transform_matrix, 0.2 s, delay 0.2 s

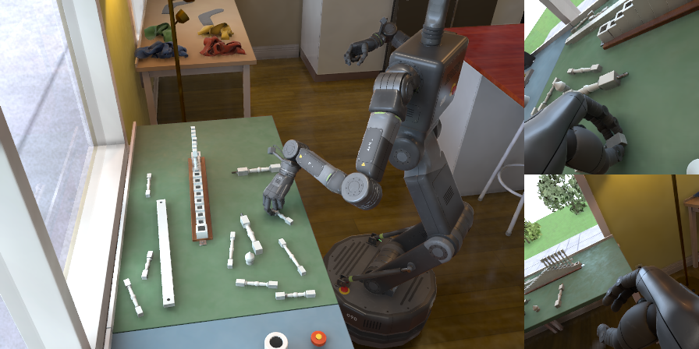R 371 -293 1077, -22 84 -50, 97 25 0, 24, tips 15 27 124, 24 66 125, 6 66 125, -10 40 66, -22 39 59. L 274 464 817, -7 1 -100, -16 -99 0, 10, tips 15 -34 124, 24 -59 126, 7 -60 125, -10 -40 62, -21 -39 56. Base. Camera -414 1511 1893, 46 -66 -59, -82 -58 0
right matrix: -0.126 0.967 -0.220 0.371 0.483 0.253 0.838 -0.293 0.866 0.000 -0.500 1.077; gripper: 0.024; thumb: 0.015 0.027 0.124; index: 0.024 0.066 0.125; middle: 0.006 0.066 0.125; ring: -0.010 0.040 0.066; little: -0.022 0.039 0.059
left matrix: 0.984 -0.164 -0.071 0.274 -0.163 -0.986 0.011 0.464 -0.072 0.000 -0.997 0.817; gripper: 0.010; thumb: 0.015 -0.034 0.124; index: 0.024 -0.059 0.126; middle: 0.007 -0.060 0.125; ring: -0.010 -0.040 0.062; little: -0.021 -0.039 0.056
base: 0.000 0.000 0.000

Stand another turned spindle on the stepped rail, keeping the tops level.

right matrix: -0.126 0.967 -0.220 0.371 0.484 0.253 0.838 -0.293 0.866 -0.001 -0.500 1.077; thumb: 0.016 0.027 0.124; index: 0.024 0.067 0.125; middle: 0.006 0.067 0.125; little: -0.021 0.039 0.058
left matrix: 0.981 -0.196 0.014 0.292 -0.195 -0.980 -0.033 0.471 0.020 0.029 -0.999 0.871; gripper: 0.000; thumb: 0.017 -0.053 0.117; index: 0.022 -0.048 0.122; middle: 0.006 -0.050 0.121; ring: -0.010 -0.041 0.058; little: -0.021 -0.040 0.054
